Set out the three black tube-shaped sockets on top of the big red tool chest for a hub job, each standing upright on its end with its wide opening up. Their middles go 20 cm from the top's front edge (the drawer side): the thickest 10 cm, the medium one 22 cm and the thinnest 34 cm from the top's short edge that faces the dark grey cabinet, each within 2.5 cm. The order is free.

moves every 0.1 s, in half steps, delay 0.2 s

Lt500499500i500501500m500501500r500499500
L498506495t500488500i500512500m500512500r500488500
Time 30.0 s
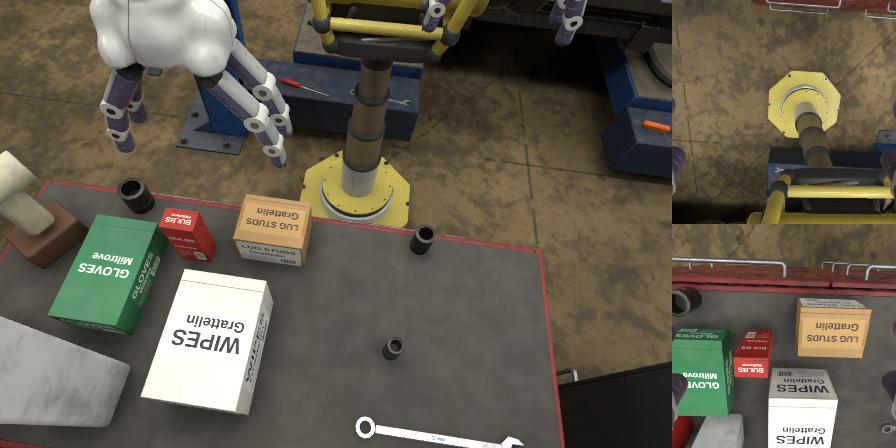C562 R454618352500600500600500491202t529383735i529616735m471616735r471384735e398558453 L574605412500600500400500509202t529617735i529383735m471383735r471617735e682547450

L494514484r500488500
L487528463t500490500i500511500m500511500r500489500
L481542439t500494500i500511500m500511500r500489500e477512464
L477556424t500495500i500511500m500511500r500489500e473516456
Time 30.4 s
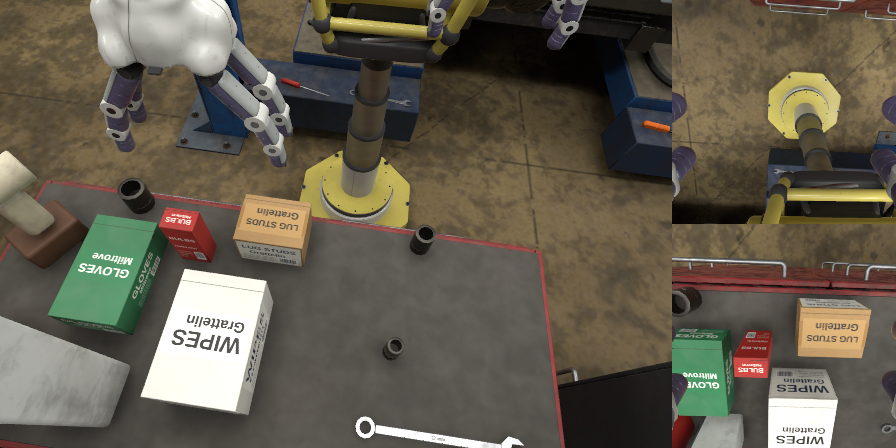C562 R454618352500600500600500491202t529383735i529616735m471616735r471384735e398558453 L573607410500600500400500509187t529606735i529394735m471394735r471606735e682547449

L475560419t500494500i500511500m500511500r500489500e470520452
L473562418t500493500i500511500m500511500r500489500e468522451
L473562418t500492500i500511500m500511500r500489500e470522452
L472564415t500492500i500511500m500511500r500489500e467524453
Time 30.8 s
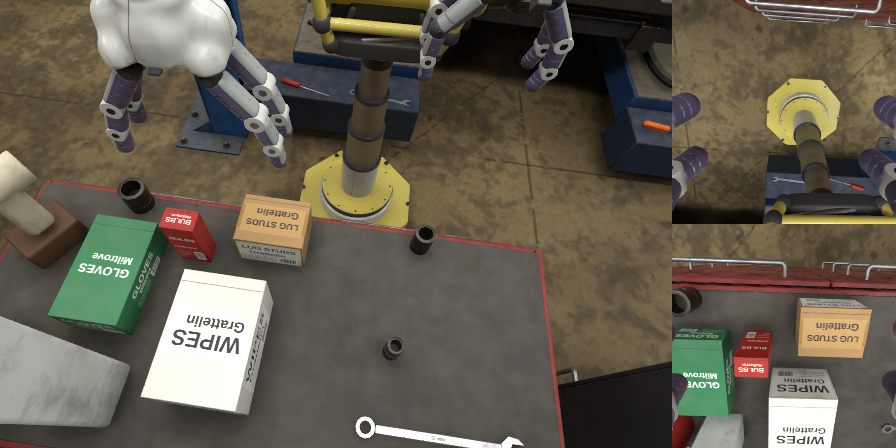C562 R454618352500600500600500491202t529383735i529616735m471616735r471384735e398558453 L568617396501600501400500509165t529598735i529407735m471407735r471593735e676550440

L471562413t500492500i500511500m500511500r500489500e467526453
L472564415t500491500i500511500m500511500r500489500e466528455
L474562416t500491500i500511500m500511500r500489500e466528457
L473564418t500491500i500512500m500512500r500488500e466532457
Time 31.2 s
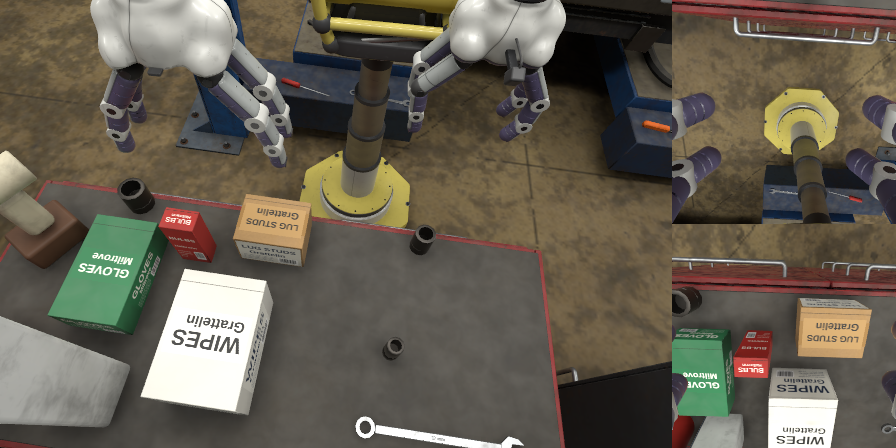C562 R454618352500600500600500491202t529383735i529616735m471616735r471384735e398558453 L562631378501600502400501509140t529587735i529421735m471421735r471579735e667556428

L474562416t500490500i500512500m500512500r500488500e463532457
L473564418t500490500i500512500m500512500r500488500e462534459
L476562422t500490500i500512500m500512500r500488500e464534460
L479558434t500489500i500512500m500512500r500488500e469532467
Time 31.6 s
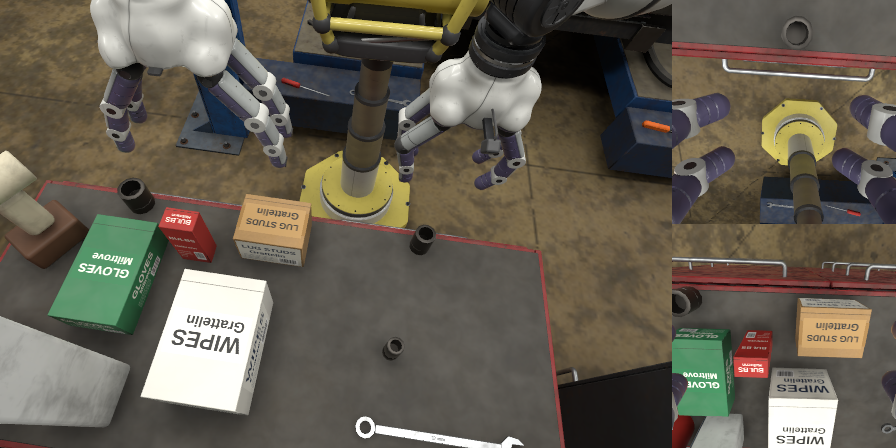C562 R454618352500600500600500491202t529383735i529616735m471616735r471384735e398558453 L556646358501600502400501509110t529573735i529438735m471438735r471562735e658563418

L483550447t500488500i500512500m500512500r500488500e476526475
L489538463t500488500i500506500m500506500r500495500
L493524479t500488500i500505500m500505500r500495500
L497512492t500493500i500501500m500501500r500499500
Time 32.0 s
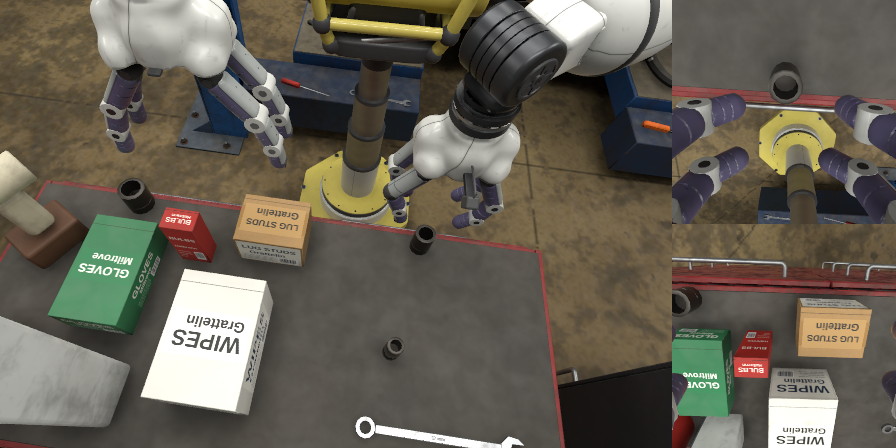C562 R454618352500600500600500491202t529383735i529616735m471616735r471384735e398558453 L551658345501600502400500509080t529558735i529452735m471452735r471548735e649571410

Lt500495499i500511498m500511498r500488498
Lt500495500i500501500m500501500r500499500
Lt500492498i500509498m500509498r500491498
Lt500497500i500496501m500496501r500504501
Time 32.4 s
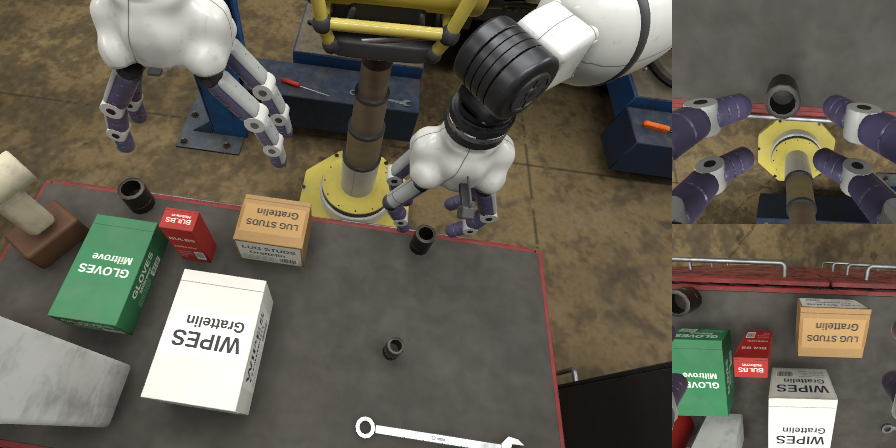C562 R454618352500600500600500491202t529383735i529616735m471616735r471384735e398558453 L551660343500600500400500509063t529548735i529459734m471459734r471541734e648573408

L499506502
L497514505
L496530509i500498500m500498500
L494546513
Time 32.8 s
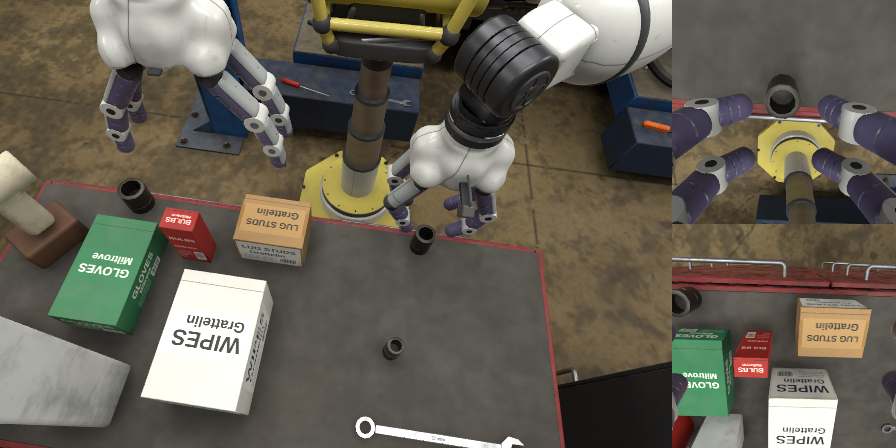C562 R454618352500600500600500491202t529383735i529616735m471616735r471384735e398558453 L551661344500600500400500509062t529544734i529457735m471457735r471543735e649573409

L495552511
L497548507e501508494
L498534504e502504496
L499522502e504506495
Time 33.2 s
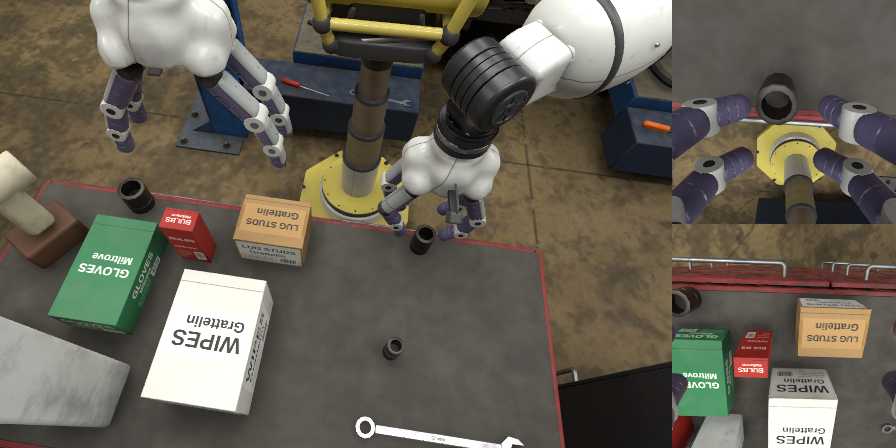C562 R454618352500600500600500491202t529383735i529616735m471616735r471384735e398558453 L549671346500600500400500509063t529544734i529456735m471456735r471544735e650575407

L500512500
hold
hold
hold
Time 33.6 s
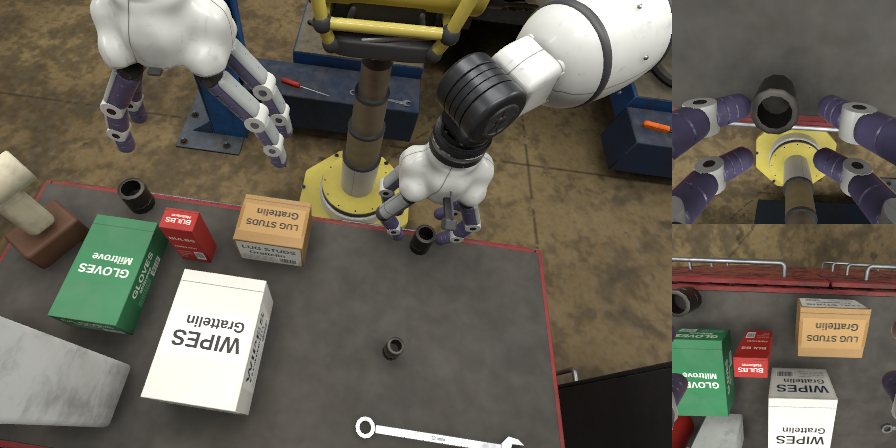C562 R454618352500600500600500491202t529383735i529616735m471616735r471384735e398558453 L549675346500600500400500509063t529544734i529456735m471456735r471544735e650576406

Lt500499500i500501500m500501500r500498500
Lt500488500i500512500m500512500r500487500
hold
Lt500488500i500506500m500512500r500487500
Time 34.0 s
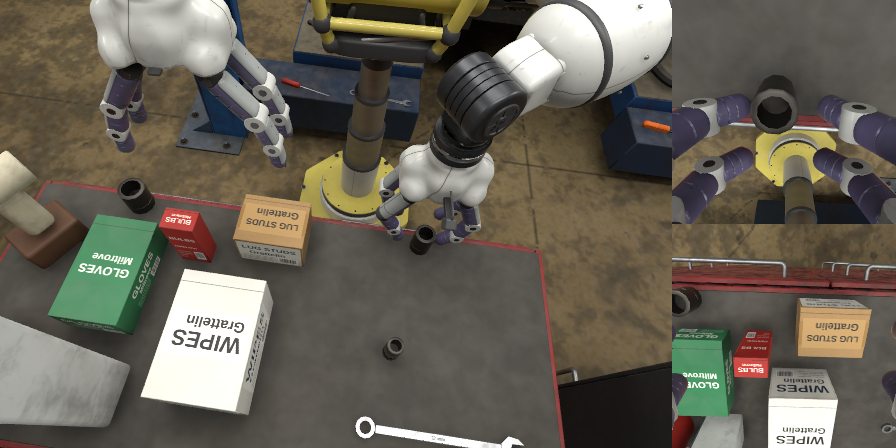C562 R454618352500600500600500491202t529383735i529616735m471616735r471384735e398558453 L549675346500600500400500509061t529543734i529457735m471457735r471543735e650576406

Lt500489500i500496500m500512500r500494500
Lt500497498i500509497m500507497r500493497
Lt500491495i500522493m500515493r500483493
Lt500484492i500534488m500523489r500473488
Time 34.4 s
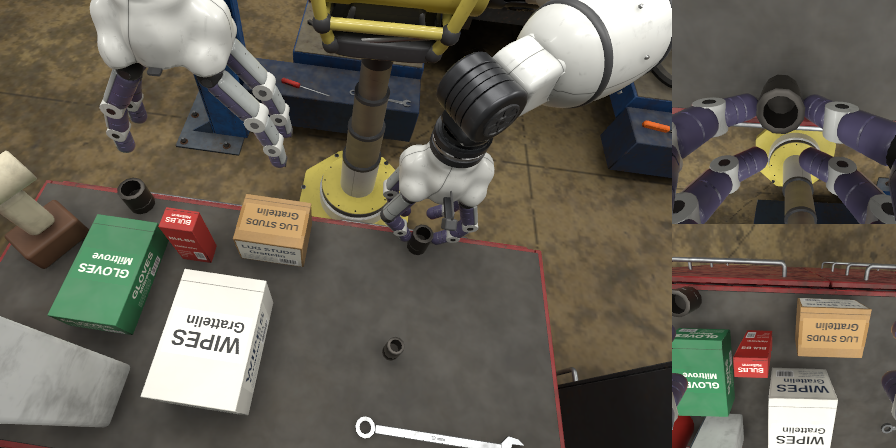C562 R454618352500600500600500491202t529383735i529616735m471616735r471384735e398558453 L549675346500600500400500509039t529527735i529463735m471473735r471528735e650576406

Lt500480492m500521491r500477490
L500494500t500477491i500532488m500515494r500485494
L500486500t500476491
L500474500i500533488
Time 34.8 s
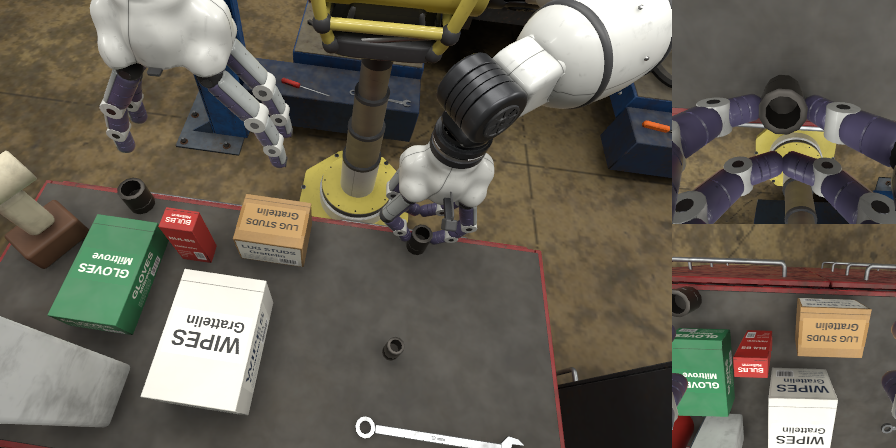C562 R454618352500600500600500491202t529383735i529616735m471616735r471384735e398558453 L549675346500600500400500509035t529529733i529469734m471489727r471509727e650576406

L499464502t500477492
L499464502498500499500
L500476500
L500488500
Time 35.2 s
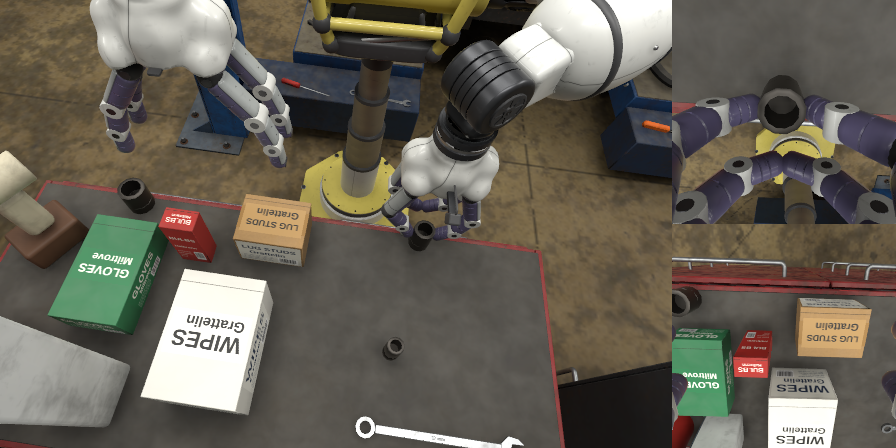C562 R454618352500600500600500491202t529383735i529616735m471616735r471384735e398558453 L549670346500600500400500509034t529528733i529468734m471489727r471509727e650575407

hold
hold
L501498498
L503498486
L506498470
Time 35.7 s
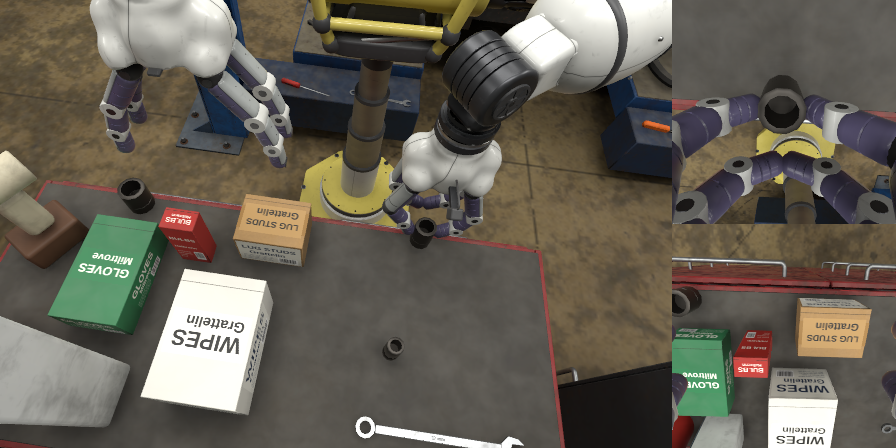C562 R454618351500600500600500491202t529383735i529616735m471616735r471384735e398558453 L549667346500600500400500509034t529528734i529468734m471489727r471509727e650574408

L511498445
L513500422e474524481
L515502405e465530476
L516506399e459534474
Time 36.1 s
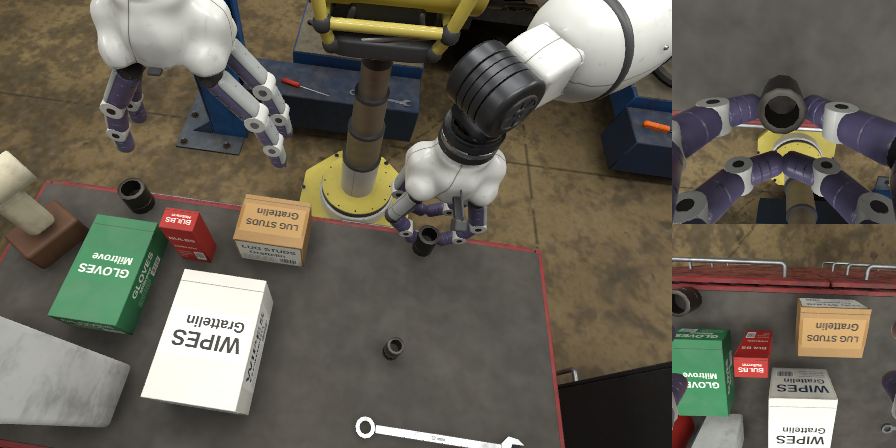C562 R454618352500600500600500491202t529383735i529616735m471616735r471384735e398558453 L550667340500600500400500509034t529528734i529468734m471489727r471509727e648577406

L516508403e457534475
L516510412e459530480
L514512425
L510514434
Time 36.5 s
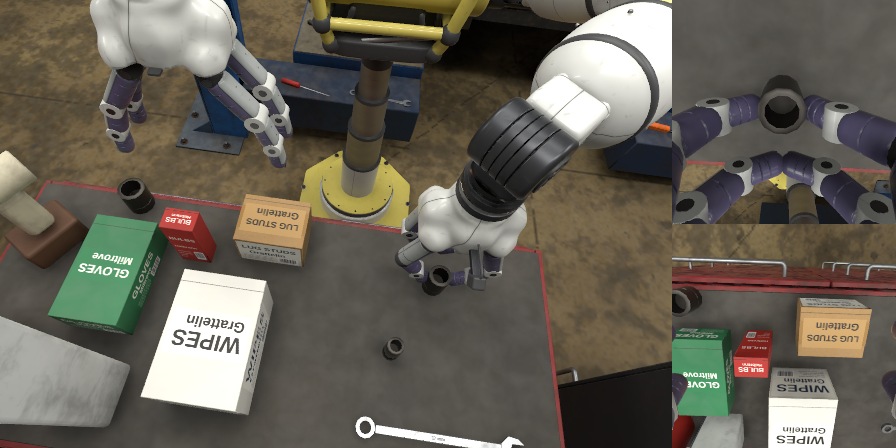C562 R454618351500600500600500491202t529383735i529616735m471616735r471384735e398558453 L554668319499600502400499509034t529528734i529468734m471489727r471509727e639585399

L508518453
L503518466
L502514481
L502508492
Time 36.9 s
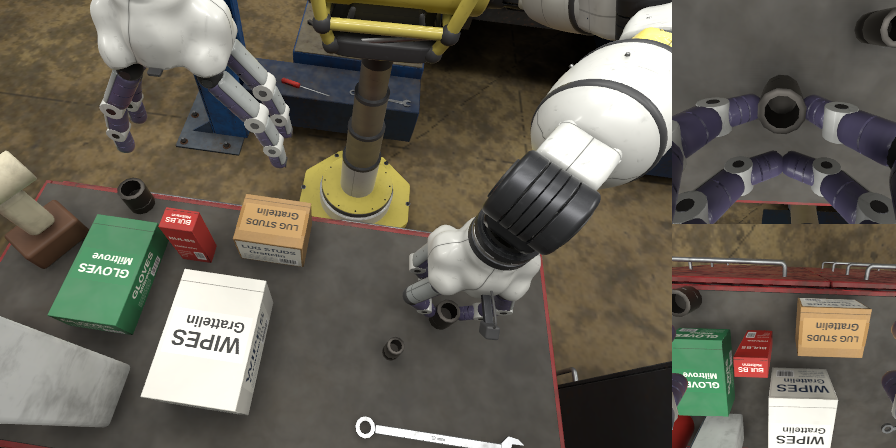C562 R454618351500600500600500491202t529383735i529616735m471616735r471384735e398558453 L556671306499600502400499509034t529528734i529468734m471489727r471509727e631593395

L501504498
hold
hold
L501500498t500489496i500518495m500507498r500494498
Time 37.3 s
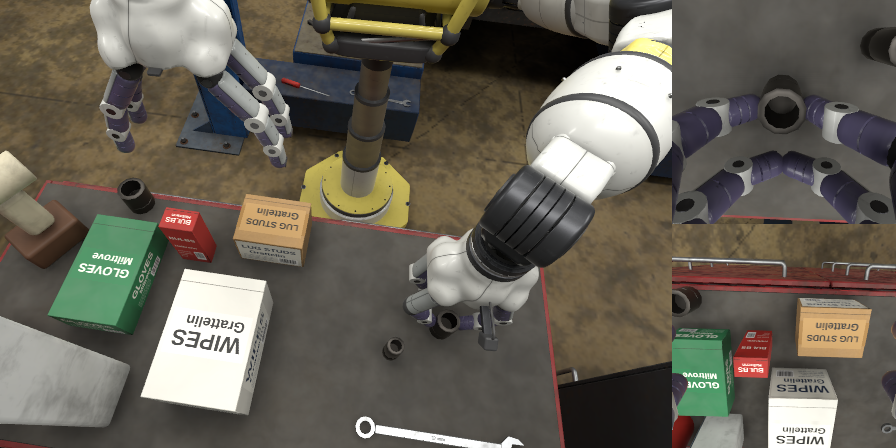C562 R454618352500600500600500491202t529383735i529616735m471616735r471384735e398558453 L556675303500600500400500509034t529528734i529468734m471489727r471509727e630594395

L500500500500500500500t500499500i500501500m500501500r500499500
L500500500t500502500i500498500m500498500r500502500
Lt500504500i500496500m500496500r500504500
Lt500510499i500491499m500484502r500518502
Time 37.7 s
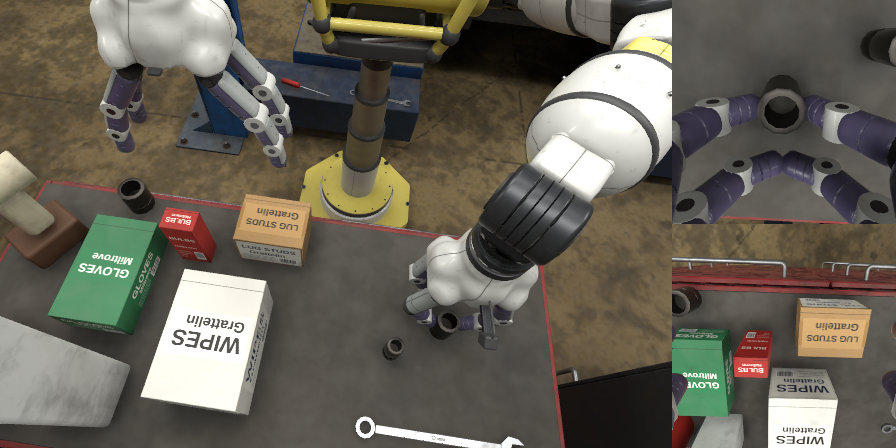C562 R454618352500600500600500491202t529383735i529616735m471616735r471384735e398558453 L557675303500600500400500509035t529528734i529467735m471488728r471510728e630594395

Lt500513500i500488500m500478505r500524505
Lt500508500i500494500m500480505r500522505
Lt500502501i500501500m500487504r500514504
L500492500m500493502r500507502
